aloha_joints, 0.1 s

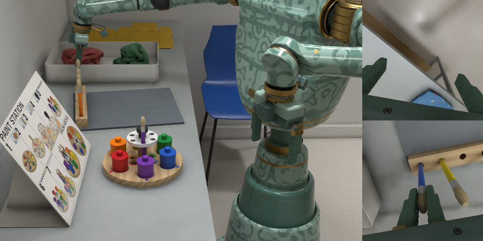R joints 52 66 -45 48 101 -87 22, 455 -672 150, 17 -6 -98, 35 94 1, 12. L joints 97 73 -93 113 125 -108 74, 410 370 272, 1 0 -100, 0 100 0, 110. Torso joints 397. Base. Camera 1136 1109 843, -49 -75 -45, -84 54 1
[1.700, 1.274, -1.622, 1.966, 2.185, -1.888, 1.296, 1.00, 0.912, 1.155, -0.783, 0.839, 1.761, -1.516, 0.382, 0.11, 0.397, 0.000, 0.000, 0.000]

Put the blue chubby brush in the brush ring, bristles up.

[1.700, 1.275, -1.622, 1.967, 2.185, -1.888, 1.296, 1.00, 0.920, 1.168, -0.781, 0.859, 1.769, -1.537, 0.399, 0.00, 0.397, 0.000, 0.000, 0.000]
